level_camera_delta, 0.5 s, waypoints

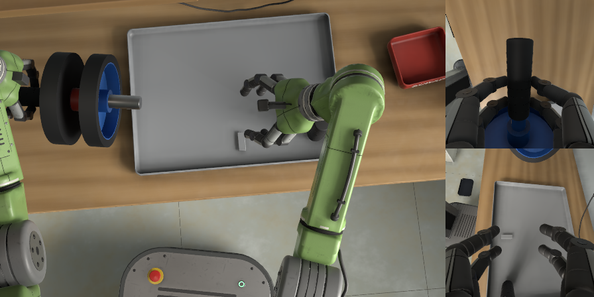R 40 1098 251, -57 82 9, -8 -16 98, 60, tips 18 -38 146, 18 38 147, -18 38 147, -18 -38 146. L -392 1094 285, 2 100 0, 9 0 100, 28, tips 19 21 146, 18 -23 146, -18 -23 146, -18 21 145. Camera 1284, -2 99 17, 100 2 0

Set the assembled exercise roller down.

R630543493487506431501t500501500i500498500m500498500r500501500 L500498500500500498485t500466483i499550468m499551467r499451461
